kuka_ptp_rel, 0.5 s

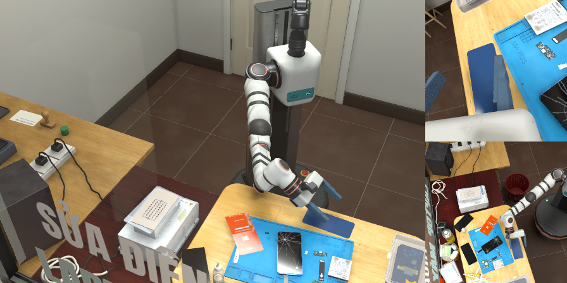R joints 71 19 25 -125 68 -65, 702 -182 863, 62 55 -56, 66 -75 0, 96. Torso joints 574. Camera 1647 -822 2098, -73 22 -64, 30 95 -2

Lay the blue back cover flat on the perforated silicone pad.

PTP_REL {A1 -0.12, A2 -0.02, A3 0.19, A4 -0.01, A5 0.01, A6 0.08}
SET_torso({t1 -16.7})
